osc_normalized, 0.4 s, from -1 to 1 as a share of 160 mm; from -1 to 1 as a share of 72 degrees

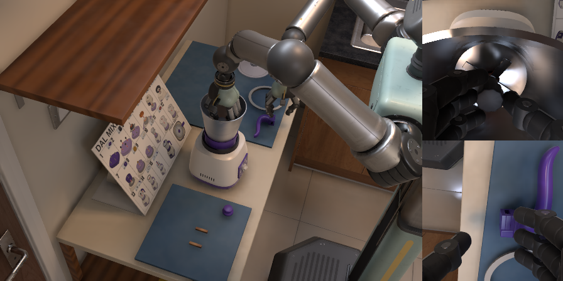R 397 -235 92, 0 -1 -100, 98 20 0, 41, tips 0 -30 145, 23 29 147, 0 29 147, -23 29 146. L 548 37 248, 0 0 -100, 99 -15 0, 21, tips 0 18 144, 23 -13 145, 0 -21 147, -23 -13 145. Base. Camera 289 1053 1291, 18 -65 -74, -95 -32 5

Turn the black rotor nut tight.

[0.000, 0.000, 0.000, 0.000, 0.000, 0.000, 0.34, 0.000, 0.000, 0.000, 0.000, 0.000, 0.000, 0.000, 0.000, 0.000, 0.000, 0.000, 0.000, -0.011, -0.010, -0.004, -0.001, -0.001, -0.690, 0.90, 0.000, 0.000, 0.000, 0.000, 0.000, 0.000, 0.000, 0.000, 0.000, 0.000, 0.000, 0.000, 0.000, 0.000, 0.000]
